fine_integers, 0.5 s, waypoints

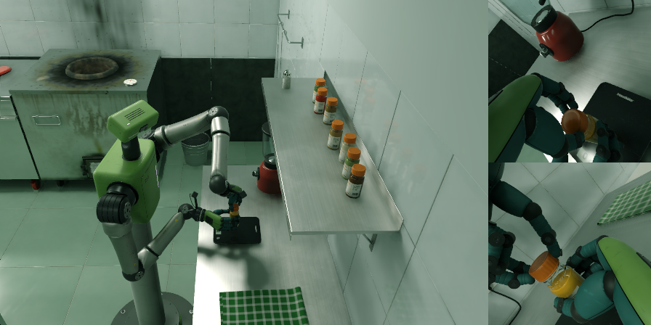R 471 38 1023, 84 53 -14, 54 -84 6, 33, tips 14 18 124, 21 66 125, 3 67 125, -13 68 122, -27 86 110. L 468 42 1077, 3 2 -100, -33 -94 -3, 31, tips 15 -22 124, 24 -67 125, 7 -69 125, -10 -43 56, -22 -42 51. Camera 645 -1246 2262, -9 80 -59, 99 13 3
47104,3767,102253,-20531,-6637,-18055,3346,1419,1843,12423,2092,6640,12509,343,6737,12540,-1260,6842,12151,-2730,8629,11006,46840,4173,107721,-30720,5211,-387,3099,1495,-2198,12431,2406,-6729,12511,705,-6866,12498,-1048,-4324,5560,-2215,-4197,5091

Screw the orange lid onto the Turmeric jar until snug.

47077,3786,102276,-20522,-6643,-18063,1868,1603,5341,11323,2085,4850,11906,407,5619,12136,-1212,6375,12036,-2704,8886,10884,46816,4143,107395,-30866,5381,424,1588,1772,-4697,11645,2261,-5635,12211,612,-5472,11915,-1071,-4356,5542,-2145,-4106,5106
